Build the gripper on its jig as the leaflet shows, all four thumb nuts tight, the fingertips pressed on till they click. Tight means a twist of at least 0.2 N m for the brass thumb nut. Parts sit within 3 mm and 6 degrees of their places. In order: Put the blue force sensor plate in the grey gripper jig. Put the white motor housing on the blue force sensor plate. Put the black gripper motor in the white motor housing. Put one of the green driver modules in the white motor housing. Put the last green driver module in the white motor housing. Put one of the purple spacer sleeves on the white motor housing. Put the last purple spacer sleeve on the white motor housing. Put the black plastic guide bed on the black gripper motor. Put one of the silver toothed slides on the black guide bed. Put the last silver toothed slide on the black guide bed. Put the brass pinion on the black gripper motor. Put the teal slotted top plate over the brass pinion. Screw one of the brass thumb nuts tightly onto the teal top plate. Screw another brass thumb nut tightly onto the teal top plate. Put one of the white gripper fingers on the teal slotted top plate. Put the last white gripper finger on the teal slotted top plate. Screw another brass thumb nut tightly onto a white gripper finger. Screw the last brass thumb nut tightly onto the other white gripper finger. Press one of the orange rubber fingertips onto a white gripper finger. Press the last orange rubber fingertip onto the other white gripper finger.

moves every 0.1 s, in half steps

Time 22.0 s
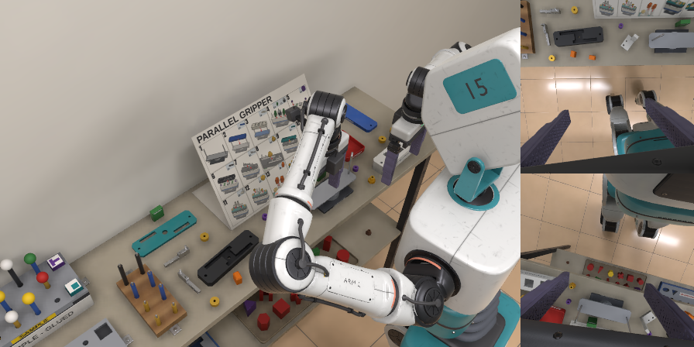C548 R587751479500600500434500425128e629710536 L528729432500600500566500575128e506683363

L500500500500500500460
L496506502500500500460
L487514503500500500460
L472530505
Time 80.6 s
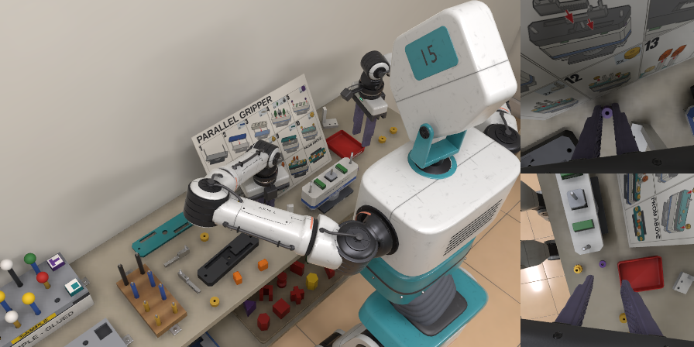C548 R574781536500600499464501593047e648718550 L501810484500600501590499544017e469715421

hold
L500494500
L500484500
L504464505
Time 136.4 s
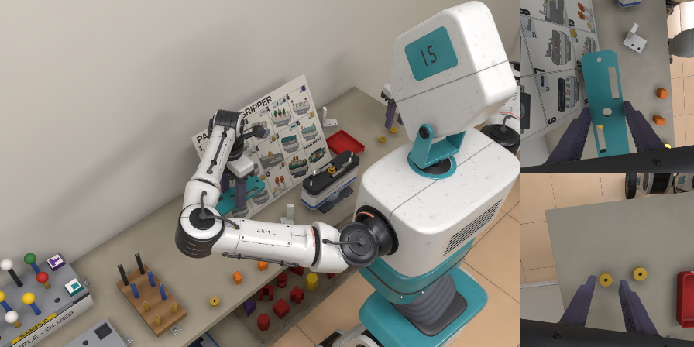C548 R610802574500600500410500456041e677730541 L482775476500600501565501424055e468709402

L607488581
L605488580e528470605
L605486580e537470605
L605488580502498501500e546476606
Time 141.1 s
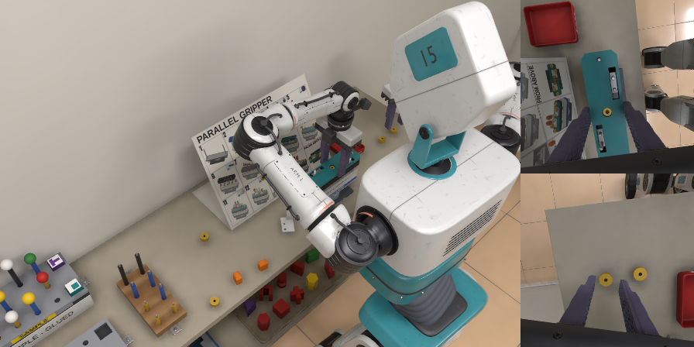C548 R610802574500600499410500456041e677730541 L550782507500600502566502425055e495701456

L500512500
hold
hold
L500504500500500500511
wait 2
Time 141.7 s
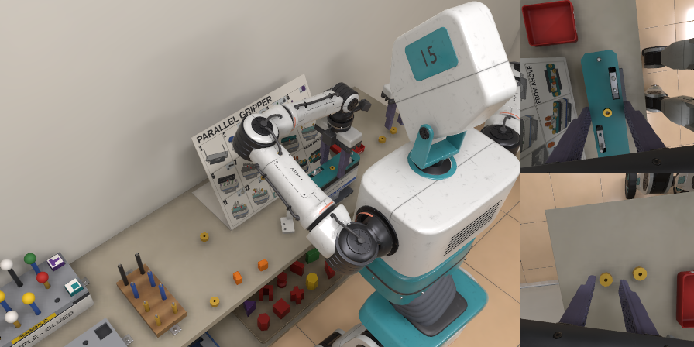C548 R610802574500600500410500456041e677730541 L550783507500600502566502425055e495702456

hold
hold
hold
R500504500 L500494500
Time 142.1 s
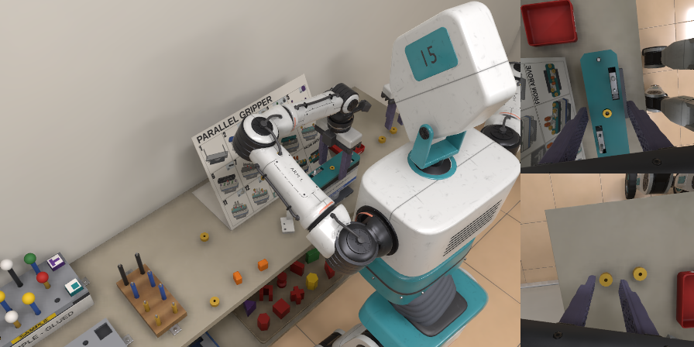C548 R610802574500600500410500456041e677730541 L550783507500600502566502425066e495702456

R503514499 L500480500
R503524499 L495464497500498500500
R503530499 L482454491500492500500e491474479
R502526501 L461458475500482500500e474470459
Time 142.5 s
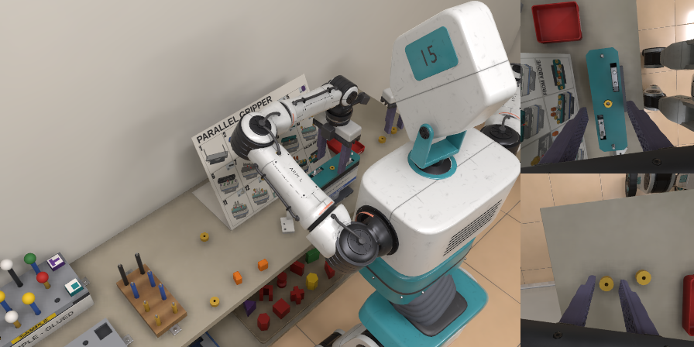C548 R611807574500600499410500456041e677731541 L547775505500600502569502428066e494699454

R500518500 L435472452500468500500e452478436
R500510500 L415490433500454500500e436490415
L406506417499446497500e433500399
R500500500 L404520407496444498500e433508386
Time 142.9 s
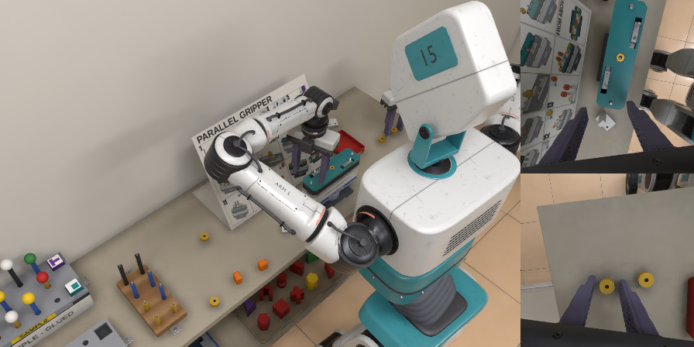C548 R611809575500600499410500456041e677732541 L529774490500600503590501456066e481696435

L403526404498442499500e443516380
L404528402498442499500e453524374
L406528403498442499500
L406530403496444500500
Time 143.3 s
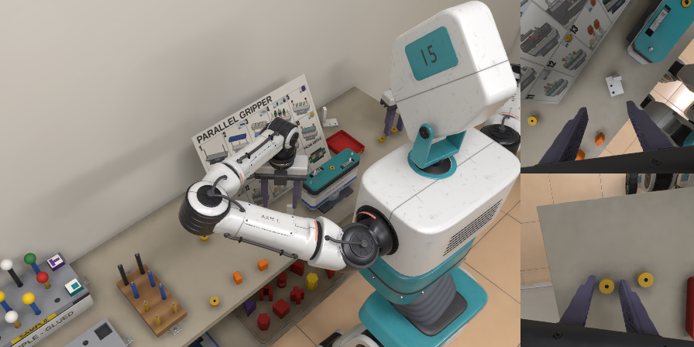C548 R611809574500600499410500456041e677732541 L508780469501600503600499498066e470702407

L406532403496444500500
L407532402497442501500
L409532398497442501500
L413534395497444501500
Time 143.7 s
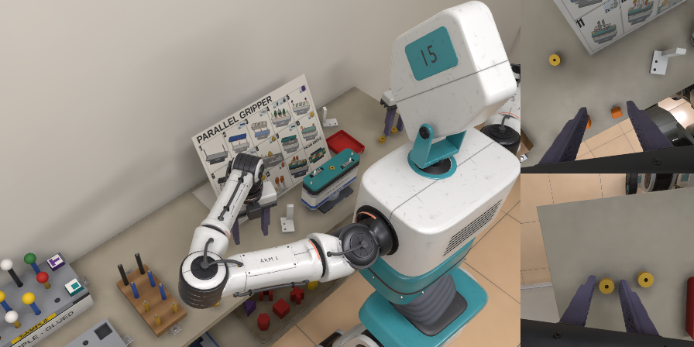C548 R611809574500600499410500456041e677732541 L489787447501600502592498540066e471716376

L417534395497444501500
L427534398497446501500
L437532406496452503500
L447530416496458503500e555556434
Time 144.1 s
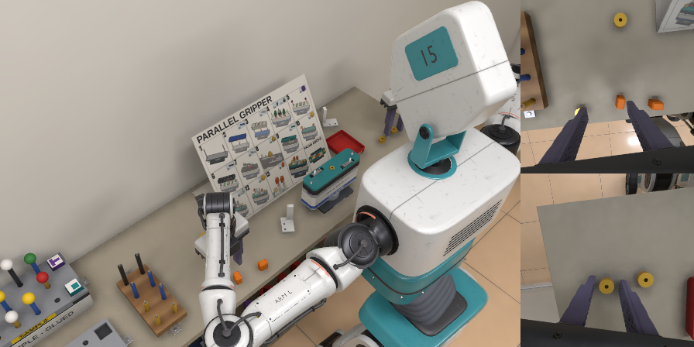C548 R611809574500600499410500456041e677732541 L474794426501600502570498571066e483731353

Re498494499 L457526428497466501500e548548451
L468524445497474501500e537534468
L478526464496482503500e525520479
L487526477497490501500
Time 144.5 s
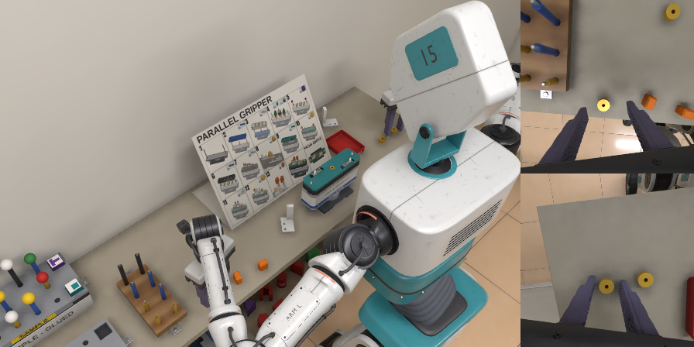C548 R611809574500600499410500456041e677731541 L468799416500600501556499583066e491740345

L493522492
L499516497
hold
hold
hold
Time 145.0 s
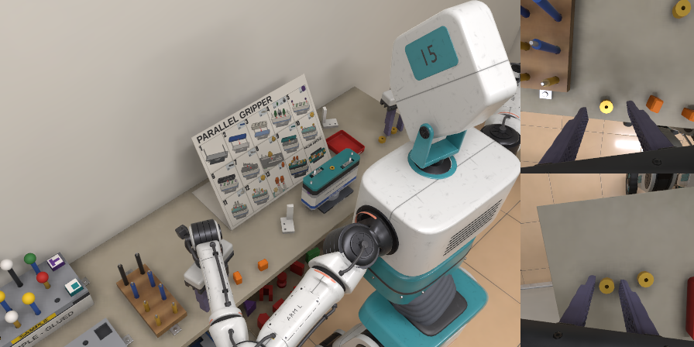C548 R611809574500600500410500456041e677731541 L468802415500600501556499583066e492740344

R500500500500500500460
hold
hold
hold
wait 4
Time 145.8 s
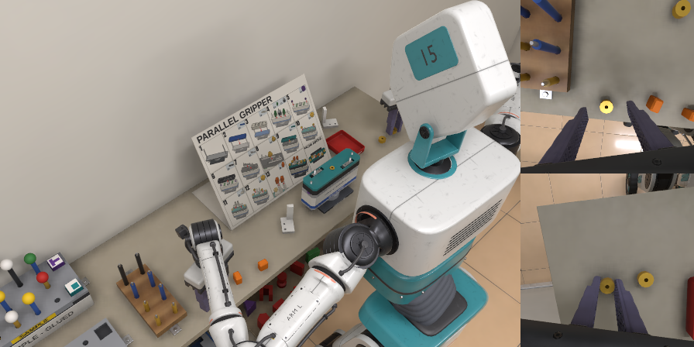C548 R611809574500600500410500456024e677731541 L468802415500600501556499583066e492740344

R500494500
R500482500
R493464492500494500500
R483446480500488500500
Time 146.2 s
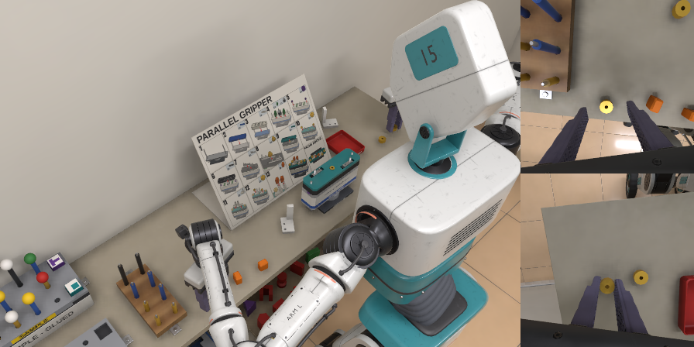C548 R610804573500600500412500453024e677730541 L468802415500600501556499583066e492740344

R467434460500478500500
R447432438500466500500
R434434423500456500500
R429436415498452499500
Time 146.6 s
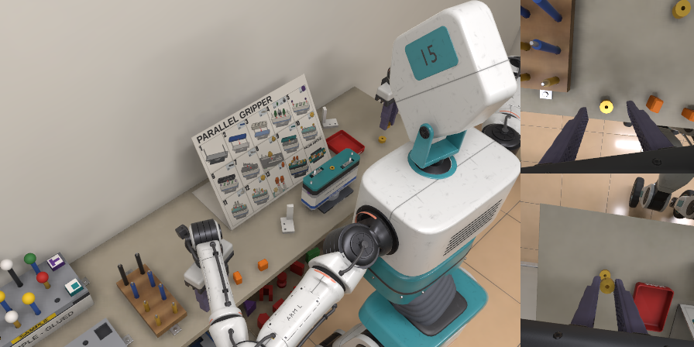C548 R598789559500600500427500431024e673727543 L468802415500600501556499583066e492740344

R427440414498452499500
R426442414497452501500e432472523
R426444414497452501500
R431448416500454500500
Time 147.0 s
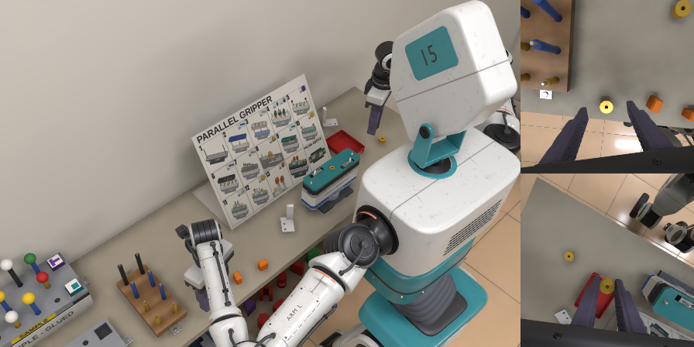C548 R582776540500600500457500410024e658721548 L468802415500600501556499583066e492740344

R434454423500456500500
R441460431497462501500
R451466443497468501500
R459472454499472502500e447478497
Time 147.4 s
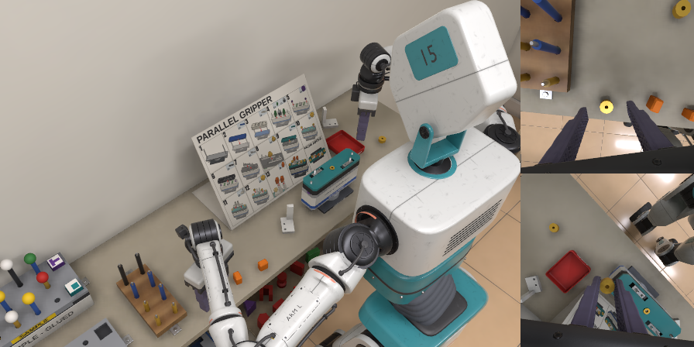C548 R570768526500600500483500401024e641716550 L468802415500600501556499583066e492740344

R468484463500478500500e459480497
R476496472500486500500
R486506484499492502500
R494512495499496502500
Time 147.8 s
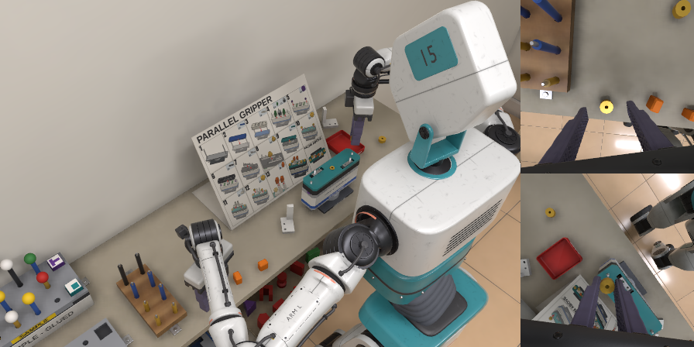C548 R566767521500600500493500400024e634714549 L468802415500600501556499583066e492740344

R500512500
hold
hold
hold
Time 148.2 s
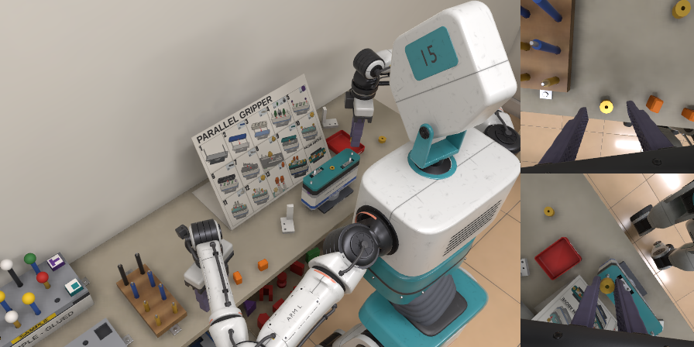C548 R566769521500600499493499400024e634715549 L468802415500600501556499583066e492740344

R500510500
R501520498
R501530498
R501534498
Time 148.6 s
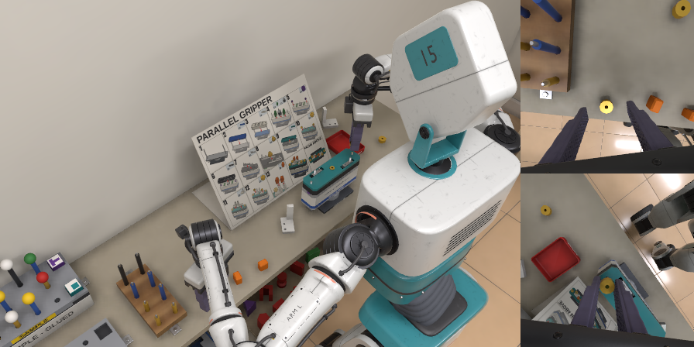C548 R566774521500600499493499400024e635717550 L468802415500600501556499583066e492740344

R500530500
R500522500
R500516500
R500510500
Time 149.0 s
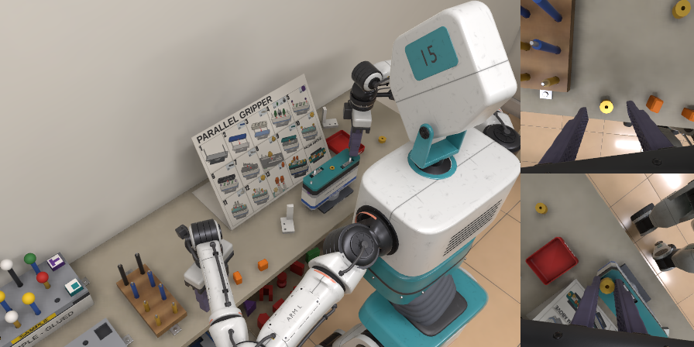C548 R566778521500600499493499400024e635720550 L468802415500600501556499583066e492740344

R500506500
hold
hold
R502502501500548500500
R502502501501594498500
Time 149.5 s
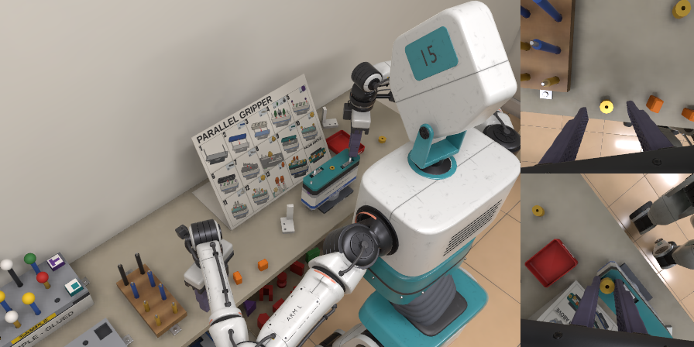C548 R566778520499600499479499402024e635720550 L468802415500600501556499583066e492740344

R502500501501610498500e503484499
R502500501500612500500
R502500501500612500500
R502500501499612497500
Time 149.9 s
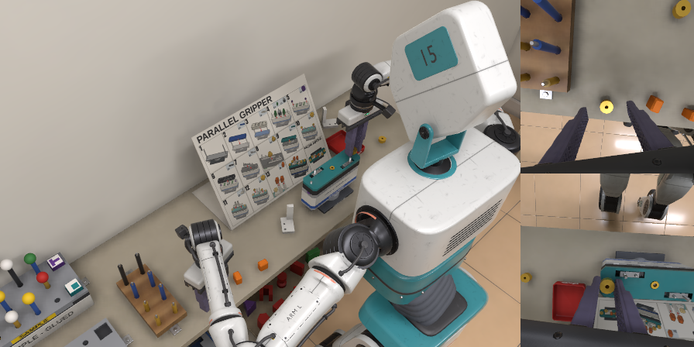C548 R566778520499600500414499450024e635717550 L468802415500600501556499583066e492740344

R502500501499612497500
R502500501500612500500e505486498
R502500501500614500500
R502500501501614498500
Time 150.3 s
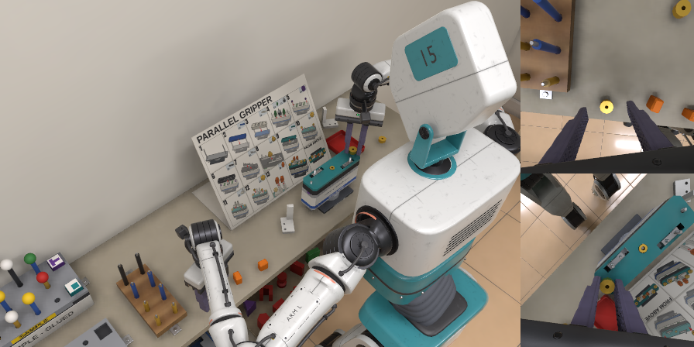C548 R566779520499600499405500532024e635715549 L468802415500600501556499583066e492740344

R502500501501612498500
R503500499498612499500e502484496
R503500499498612499500
R503500499499612497500
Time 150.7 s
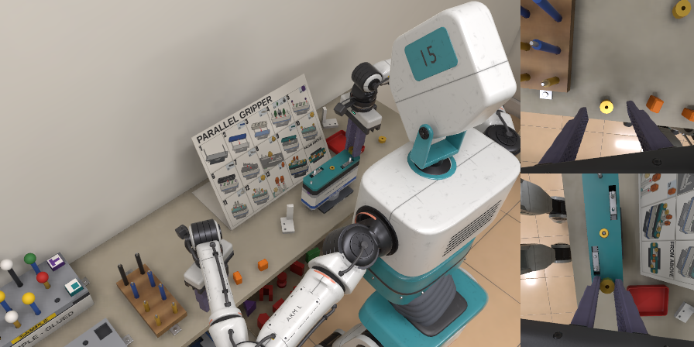C548 R565779520499600500461500592024e636712549 L468802415500600501556499583066e492740344

R503500499499612497500
R503500499498612499500e500482496
R503500499498612499500
R503500499498612499500
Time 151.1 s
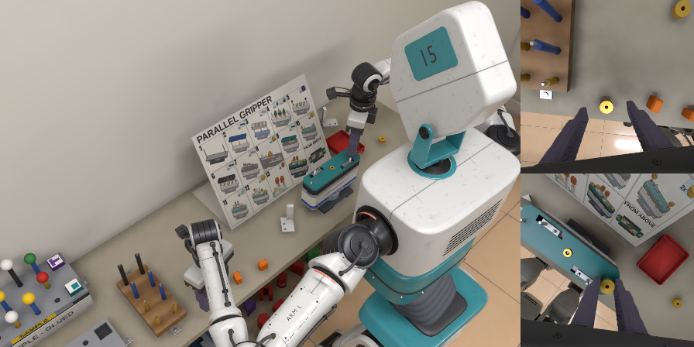C548 R565779521499600500543500590024e636709548 L468802415500600501556499583066e492740344

R503500499498612499500
R503500499498612499500
R502500501498612499500e498482495
R502500501498612499500
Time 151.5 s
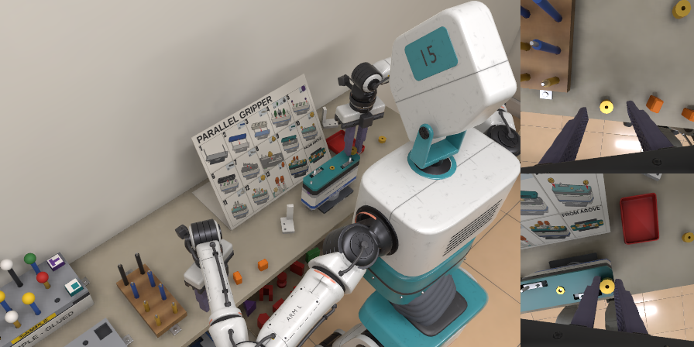C548 R566779521500600500596501528024e636706547 L468802415500600501556499583066e492740344

R502500501498612499500
R502500501501612498500
R502500501501614498500e497478492
R502500501500606500500
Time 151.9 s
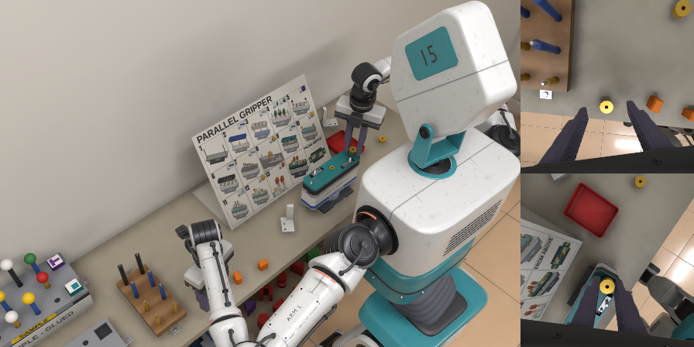C548 R566779521499600500584500446024e636703546 L468802415500600501556499583066e492740344

R502500501498566499500
hold
hold
R502498501501500498500
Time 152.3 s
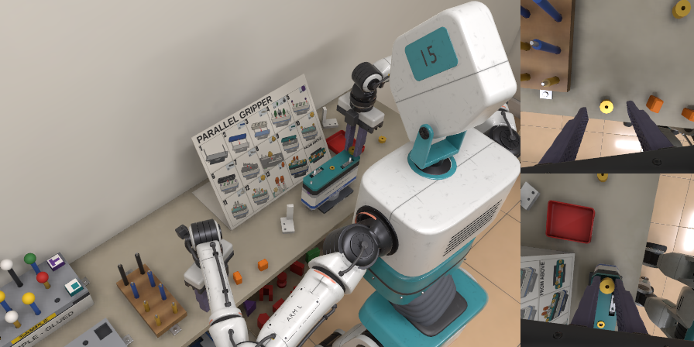C548 R566779521499600499565500424024e637701546 L468802415500600501556499583066e492740344

hold
hold
R502500501501498498510
R502500501501498498507
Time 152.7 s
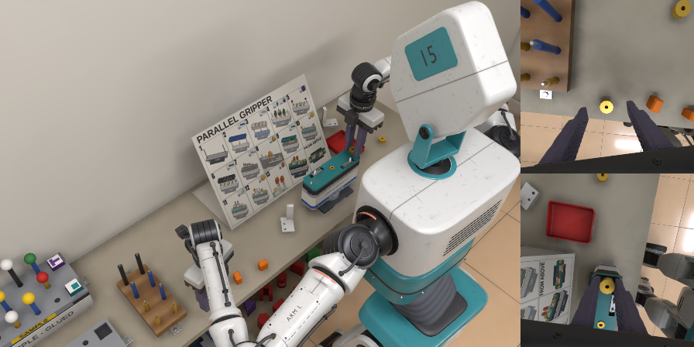C548 R566779521500600500565500424024e636701546 L468802415500600501556499583066e492740344

hold
R500500500500500500500
R498498499500492500500
R500498500500450500500
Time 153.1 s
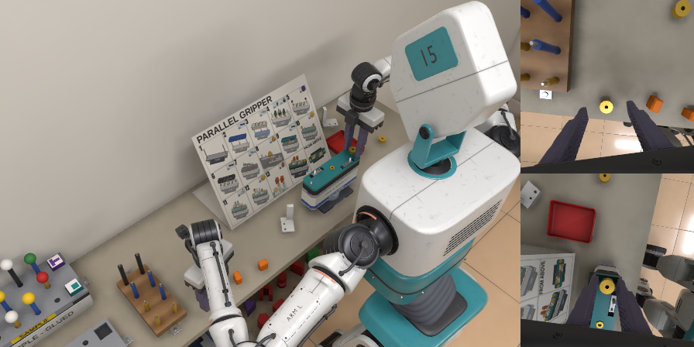C548 R566778521500600500570500429031e636701546 L468802415500600501556499583066e492740344

R500500500500406500500
R500502500500388500500
R500500500500384500500e500512504
R500500500499382502500
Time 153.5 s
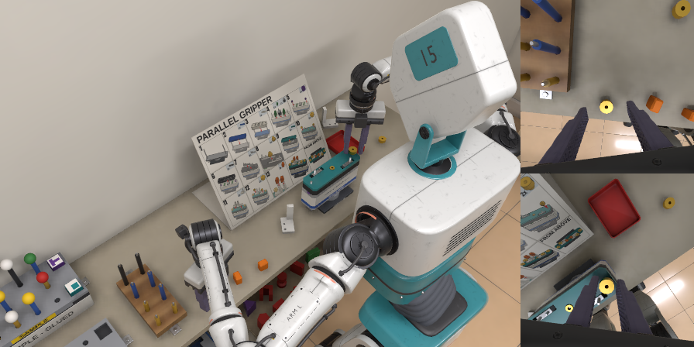C548 R566778521500600500600500505031e636705547 L468802415500600501556499583066e492740344

R500500500499382502500
R500500500500382500500
R498500499502382501500
R499500497502382501500e501508503
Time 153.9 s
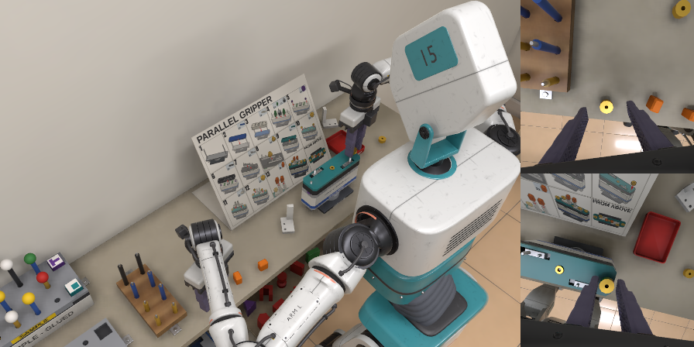C548 R566779520500600500559500581031e636709548 L468802415500600501556499583066e492740344

R500500500500384500500
R502500501500384500500
R500500500500382500500
R500500500499382502500
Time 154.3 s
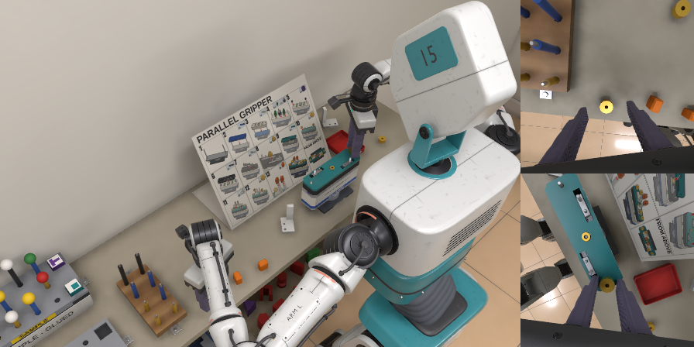C548 R566778520500600500475500597031e636712549 L468802415500600501556499583066e492740344

R500500500500382500500e499510502
R500500500500384500500
R500500500500384500500
R500500500500382500500
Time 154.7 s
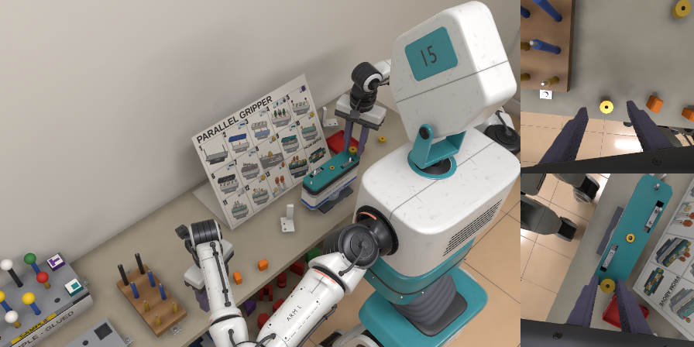C548 R566778521500600500409500542031e636715549 L468802415500600501556499583066e492740344

R500500500500382500500e499508502
R500500500500382500500
R500500500500382500500
R500502500500384500500
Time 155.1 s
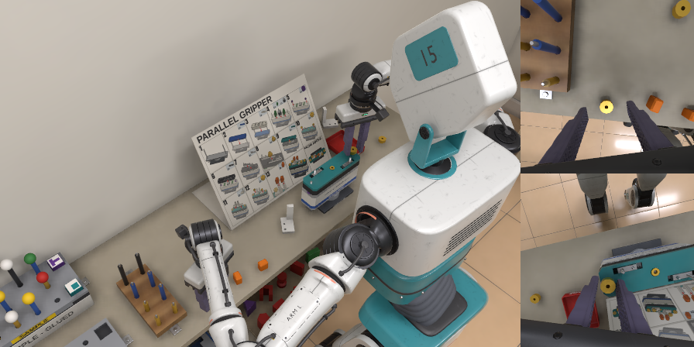C548 R566778520500600499410500456031e635717550 L468802415500600501556499583066e492740344

R500500500500384500500e497508501
R500500500502382501500
R500500500502382501500
R500500500500382500500e502504501
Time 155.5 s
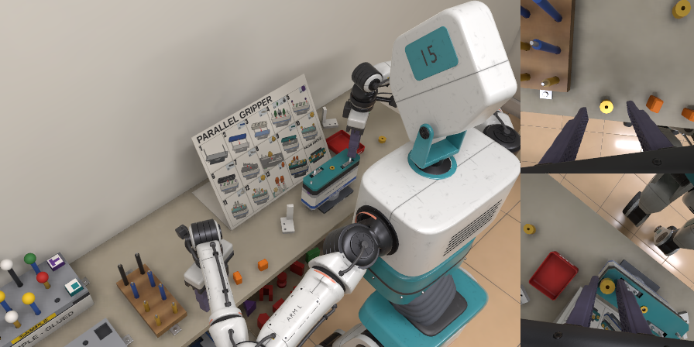C548 R566779520500600500477500403031e635720550 L468802415500600501556499583066e492740344

R500500500500390500500
R500500500500432500500
R500500500500476500500
hold
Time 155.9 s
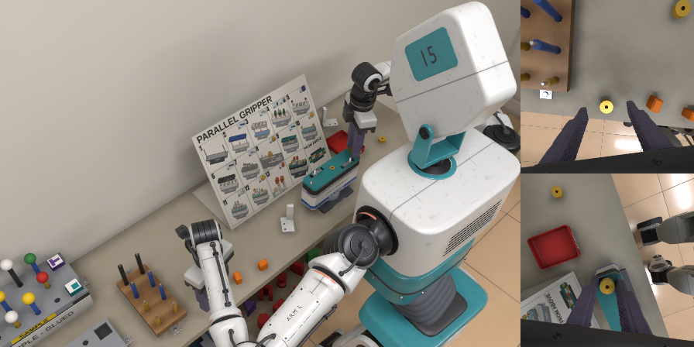C548 R566778521500600500519500402031e635720550 L468802415500600501556499583066e492740344

hold
R500500500500502500469
hold
hold
hold
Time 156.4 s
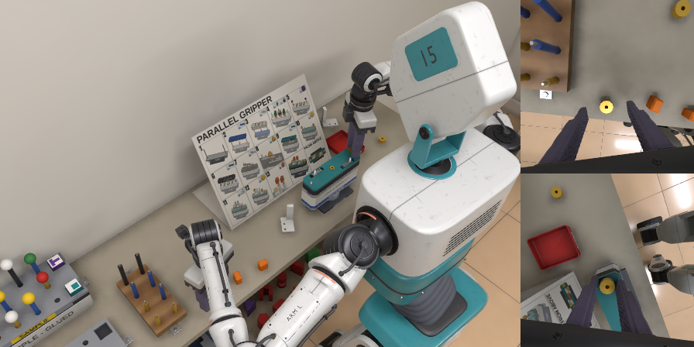C548 R566778521500600500518500402031e635720550 L468802415500600501556499583066e492740344

hold
hold
R500500500500508500500
R500500500500548500500
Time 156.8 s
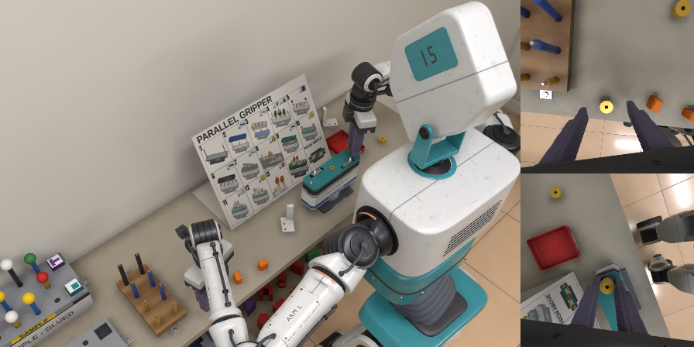C548 R566778521500600499516500401024e635720550 L468802415500600501556499583066e492740344

R500500500500592500500
R500500500500614500500
R499500502500618500500e501486498
R499500502500618500500
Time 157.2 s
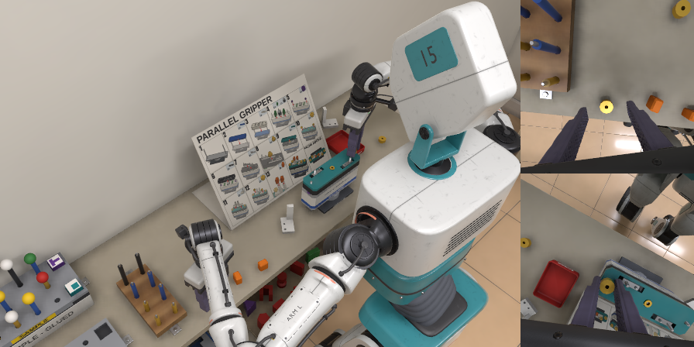C548 R566779520500600500442499418024e635719550 L468802415500600501556499583066e492740344

R499500502500618500500
R501500503498618499500
R501500503498616499500e501488498
R501500503500618500500
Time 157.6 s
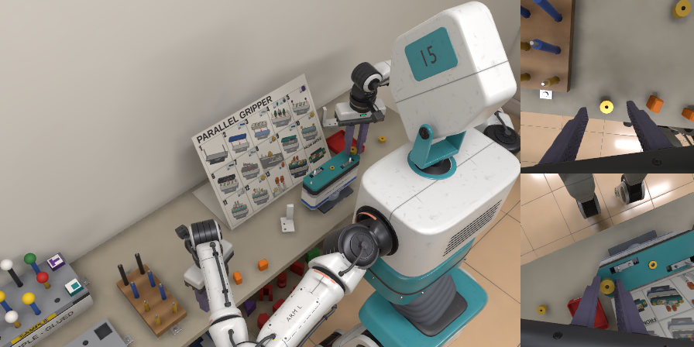C548 R566779520500600499400500504024e635716550 L468802415500600501556499583066e492740344

R501500503500618500500
R503500504501618498500e504482497
R503500504501618498500
R504500502501618498500
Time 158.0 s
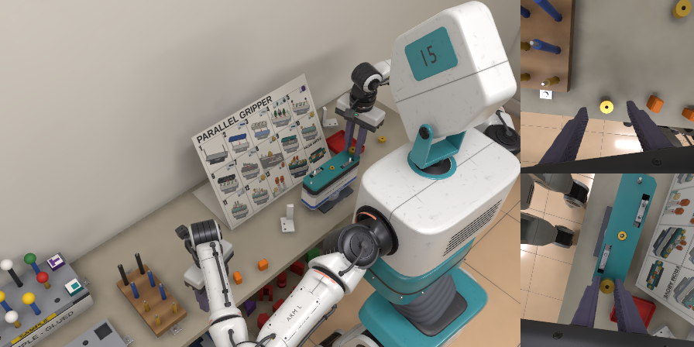C548 R565779520499600500432500573024e636713549 L468802415500600501556499583066e492740344

R504500502499618497500
R504500502499618497500
R504500502499616497500e502482496
R504500500498616499500
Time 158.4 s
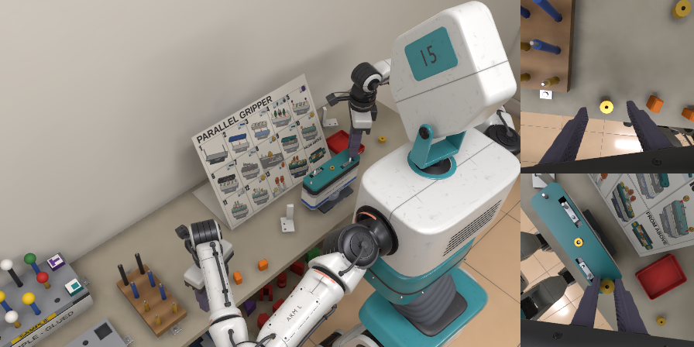C548 R565779521499600500513500599024e636711549 L468802415500600501556499583066e492740344

R504500500498618499500
R504498500499618497500
R503498499499618497500e500480496
R503498499498618499500
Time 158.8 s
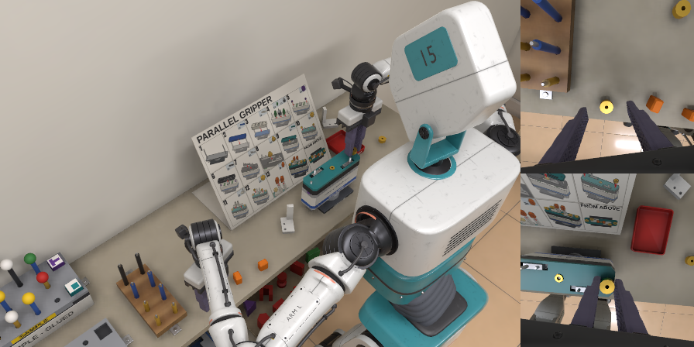C548 R565779521499600500585501552024e636707548 L468802415500600501556499583066e492740344

R503498499498618499500 L500500500
R503498499498616499500
R503498499498616499500e499478493
R501498498499618497500
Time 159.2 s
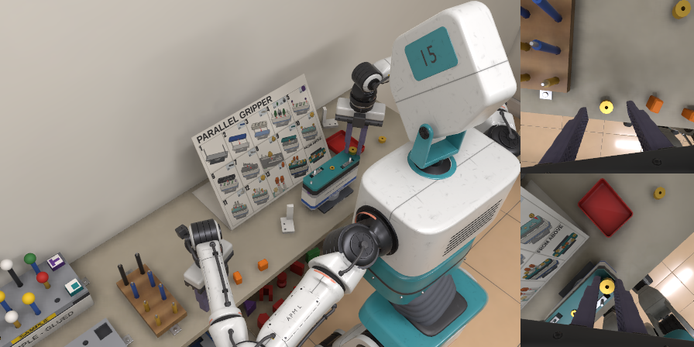C548 R566779521499600499595501467024e637704547 L468802415500600501556499583066e492740344

R501498498501610498500
R501498498500568500500
R501498498498524499500
hold
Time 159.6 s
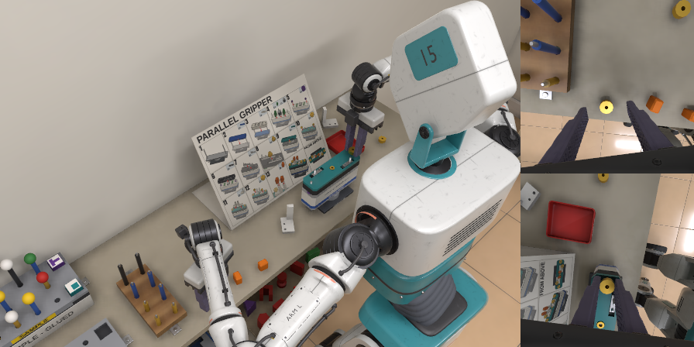C548 R566779521499600500565500424024e636701546 L468802415500600501556499583066e492740344

R500498500500500500500
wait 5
R501496498
hold
hold
R501496498500500500510
R501496498500500500507
hold
R500498500
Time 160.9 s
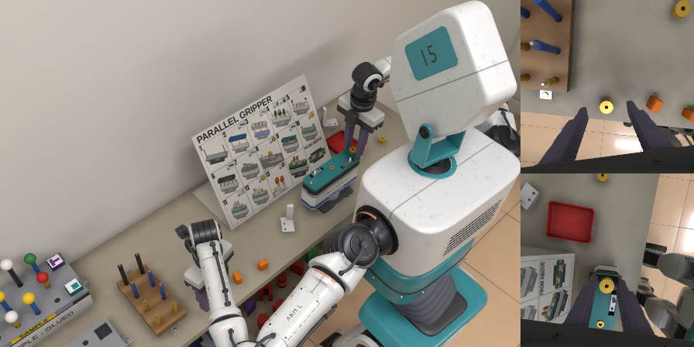C548 R566778520499600500565500424034e636701546 L468802415500600501556499583066e492740344

R499502502500474500500
R500502500500426500500
R500500500500394500500
R500500500500384500500
